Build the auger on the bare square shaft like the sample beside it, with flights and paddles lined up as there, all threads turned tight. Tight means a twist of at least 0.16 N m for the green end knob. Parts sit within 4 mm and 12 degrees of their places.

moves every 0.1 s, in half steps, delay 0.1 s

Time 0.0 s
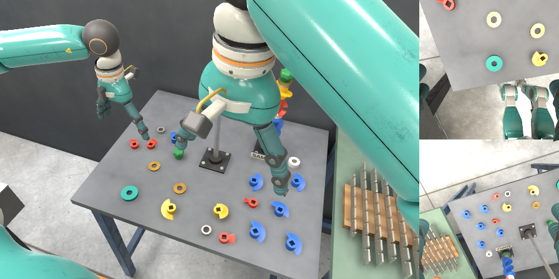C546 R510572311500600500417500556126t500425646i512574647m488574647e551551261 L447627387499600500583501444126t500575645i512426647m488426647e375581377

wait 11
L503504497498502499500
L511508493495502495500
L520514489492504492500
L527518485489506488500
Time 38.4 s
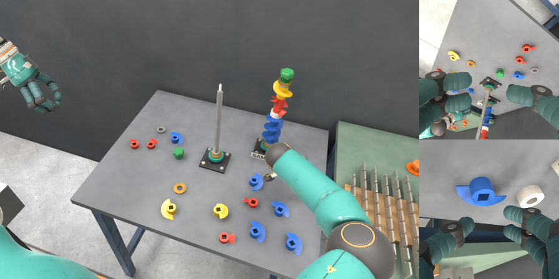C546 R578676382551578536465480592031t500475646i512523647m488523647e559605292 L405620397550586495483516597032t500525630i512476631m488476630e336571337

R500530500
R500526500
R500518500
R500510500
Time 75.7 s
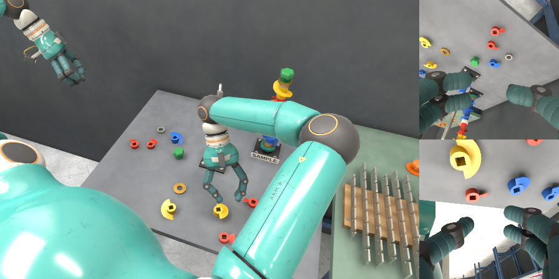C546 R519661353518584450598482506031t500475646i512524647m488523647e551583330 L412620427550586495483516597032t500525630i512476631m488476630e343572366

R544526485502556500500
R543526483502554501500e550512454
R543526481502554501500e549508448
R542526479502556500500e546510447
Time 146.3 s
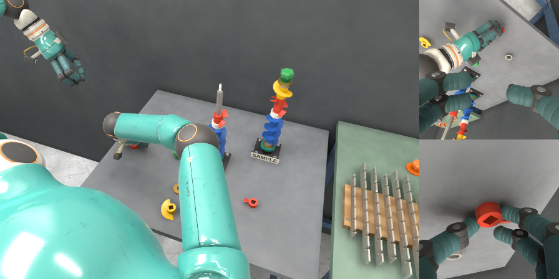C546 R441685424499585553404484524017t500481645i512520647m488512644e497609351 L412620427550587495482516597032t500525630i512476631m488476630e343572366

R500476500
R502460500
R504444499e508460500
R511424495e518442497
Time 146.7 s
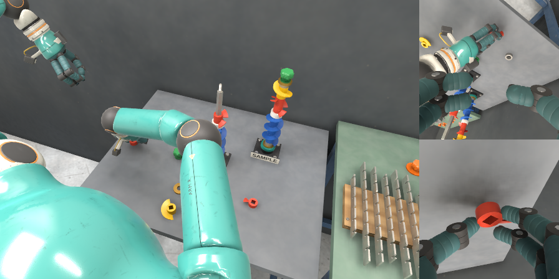C546 R441678424499585553404484524017t500481645i512520647m488512645e498606351 L412620427550587495483516597032t500525630i512476631m488476630e343572366

R517408487
R527398483498502500500
R532398479
R538400480e553434480
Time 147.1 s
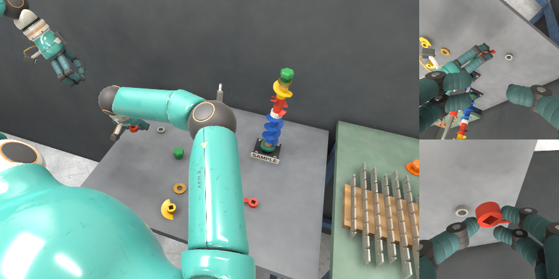C546 R445658421499585553404484524017t500481645i512520647m488512645e504593349 L412620427550586495483516597032t500525630i512476631m488476630e343572366

R542402479500500502500e552436478
R544402478e551440475
R546406480499500502500e549446473
R549406481
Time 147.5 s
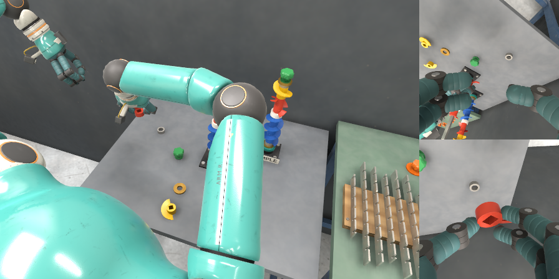C546 R454637416498585553405483524017t500481645i512520647m488512645e515579345 L412620427550587495483516597032t500525630i512476631m488476630e343572366

R553406480
R557410481498502500500
R562412484
R567416487e546466461
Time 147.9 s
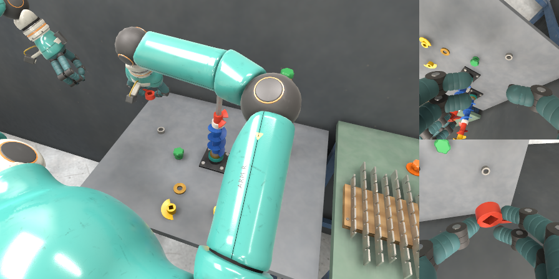C546 R466617411498585552405482525017t500481645i512520647m488512645e526570338 L412620427550586495483516597032t500525630i512476631m488476630e343572366

R572420490500500502500e546470461
R579428492e550480462
R588436496499500502500e551488464
R597454500
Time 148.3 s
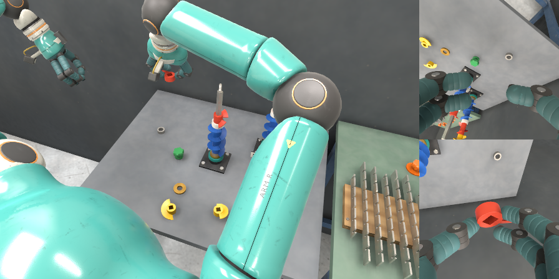C546 R482601409497585552405481525017t500481645i512520647m488512645e536564329 L412620427550586495482516597032t500525630i512476631m488476630e343572366

R602472503
R601494501500502500500
R597512500
R576520497e546520472
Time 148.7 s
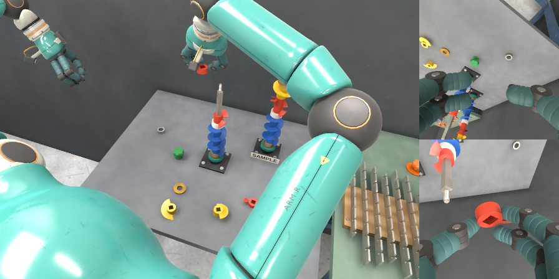C546 R504596408496586552405480526017t500481645i512520647m488512645e548565322 L412620427550586495483516597032t500525630i512476631m488476630e343572366

R548518496500500500500e531512478
R522510496e515504488
hold
R500500500
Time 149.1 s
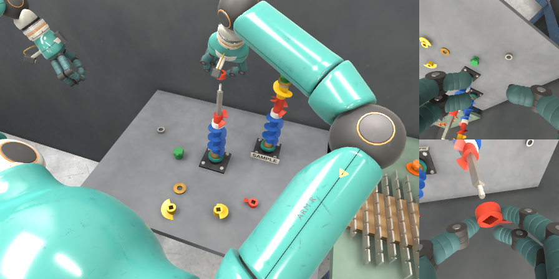C546 R513599407496585552405480526017t500481645i512520647m488512645e555568318 L412620427550586495482516597032t500525630i512476631m488476630e343572366

hold
R500504500
R500518500499500502500
R502532501
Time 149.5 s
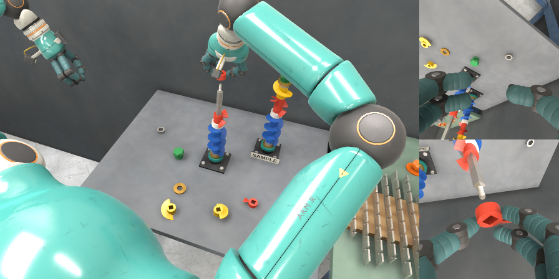C546 R513600407496586552405480526017t500481645i512520647m488512645e555568318 L412620427550587495482516597032t500525630i512476631m488476630e343572366

R504540501
R502542500500502502500
R500542498
R500544500
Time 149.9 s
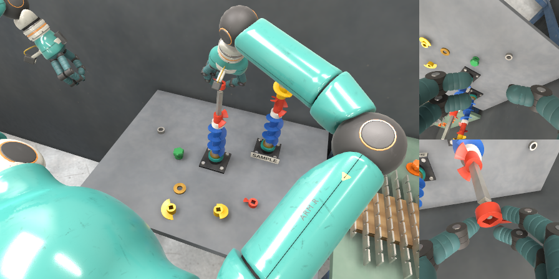C546 R513609408495586551406479527017t500481645i512520647m488512645e558572318 L412620427550587495483516597032t500525630i512476631m488476630e343572366

R500550500e509518502
R500560500e509518502
R500568500e511526503
R500572500e510528506
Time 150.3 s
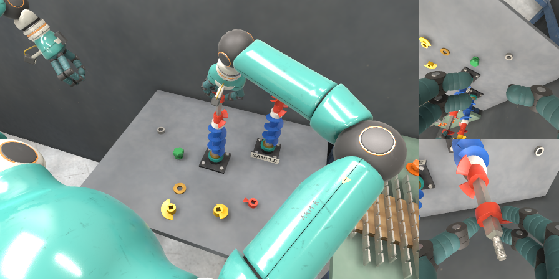C546 R513620408495586551406479527017t500481645i512520647m488512645e560576318 L412620427550587495483516597032t500525630i512476631m488476630e343572366

R500560500
R498536499t500505499i500492498
R498516499t500502500i500497499
R500506500t500499500i500501500m500501500
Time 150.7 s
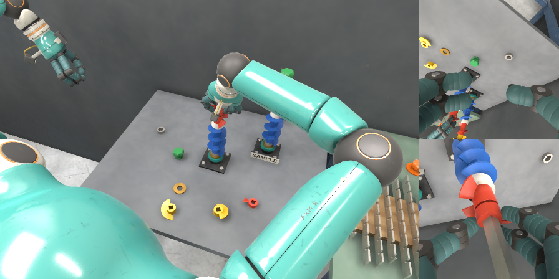C546 R513631408495586551406479527018t500481645i512520647m488512645e562581319 L412620427550587495483516597032t500525630i512476631m488476630e343572366

Rt500498500i500503500m500502500
Rt500497499i500503500m500504500
Rt500496500i500504500m500505500
Rt500497500i500502500m500508501
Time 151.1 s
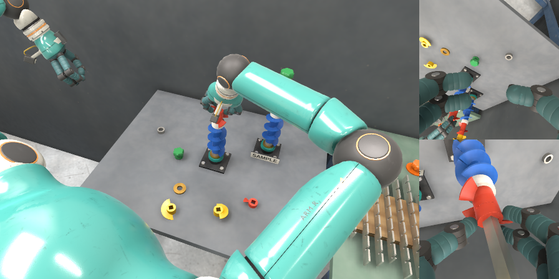C546 R513631408495586551406479527023t500478645i512523647m488514645e562581319 L412620427550587495482516597032t500525630i512476631m488476630e343572366

Rm500508501
Rt500498500m500506501
Rm500504501
hold
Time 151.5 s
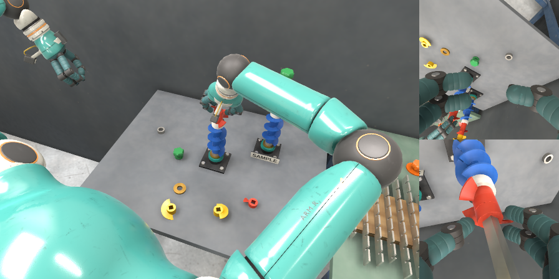C546 R513631408495586551406479527031t500475645i512525647m488522646e562581319 L412620427550587495482516597032t500525630i512476631m488476630e343572366

hold
R499490494t500500501
R495480487
R490468476m500501500
R484462463
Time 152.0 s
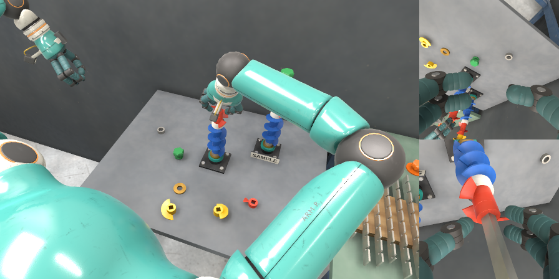C546 R512627405495586552406478527032t500475646i512525647m488524646e562579318 L412620427550587495482516597032t500525630i512476631m488476630e343572366

R479456441
R473454428t500501500i500499500m500499501e506462466
R476464432500506498500
R480480439498514499500m500499500
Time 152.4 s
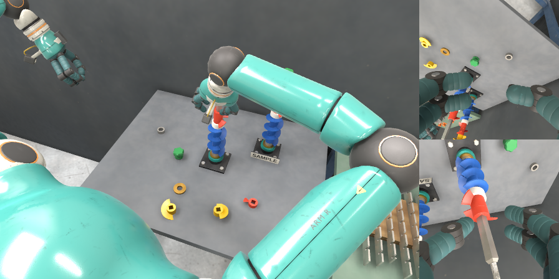C546 R507619393495585552406479527032t500475646i512524647m488524647e564574313 L412620427550586495483516597032t500525630i512476631m488476630e343572366

R489504433498528499500
R499524422500542498500
R512544418500552498500
R524560424500556498500e491486498
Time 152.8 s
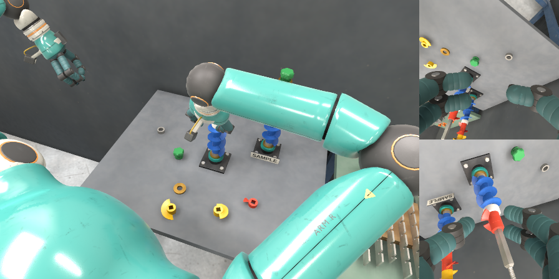C546 R506621378509585551415480549030t500476646i512524647m488523647e563568308 L412620427550586495483516597032t500525630i512476631m488476630e343572366

R536570437497558497500e492494508
R543576450497558497500e492506518
R548580463498558499500
R553582474498558499500
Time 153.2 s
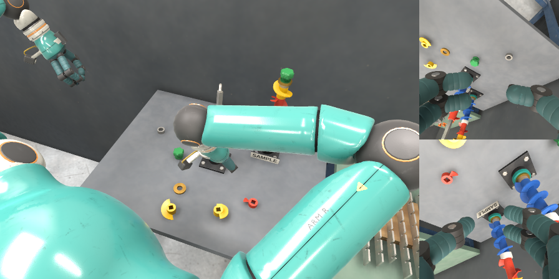C546 R514636365531585542442481579030t500476646i512524647m488523647e562568309 L412620427550587495483516597032t500525630i512476631m488476630e343572366

R556584486498556499500
R558584493499556496500
R558584502499558496500
R558582508498556499500e499550529
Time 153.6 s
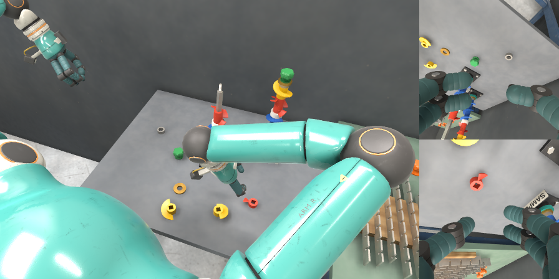C546 R527654361547585525480483596030t500476646i512524647m488523647e562577316 L412620427550587495482516597032t500525630i512476631m488476630e343572366

R557580512498554499500
R551576514498552499500
R536564513498540499500
R521544509500526500500
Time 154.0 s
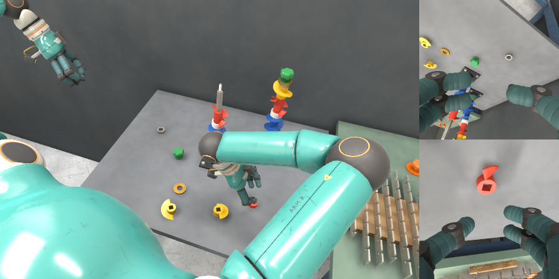C546 R538671363553585503519485597030t500476646i512524647m488523647e562588322 L412620427550587495482516597032t500525630i512476631m488476630e343572366

R509522504502514500500
hold
hold
hold
hold
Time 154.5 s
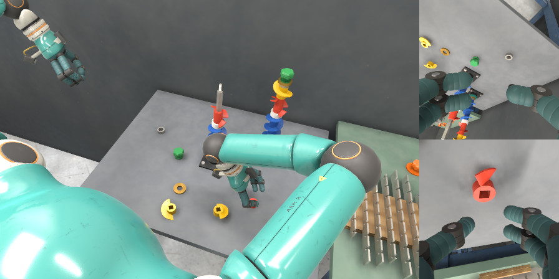C546 R540676364553585498527485595030t500476646i512524647m488523647e562593324 L412620427550587495482516597032t500525630i512476631m488476630e343572366

R499514502
R497528503500498502500
R498536500
R500532500
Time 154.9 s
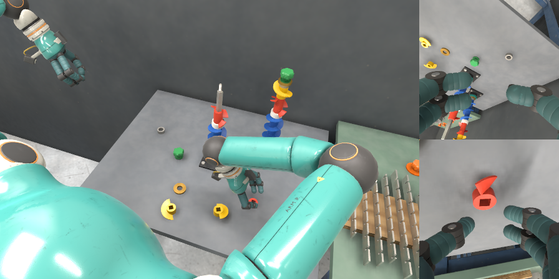C546 R540679364553585499527485595030t500476646i512524647m488523647e562595325 L412620427550587495482516597032t500525630i512476631m488476630e343572366

R498526500
R498520499
R500510500
hold
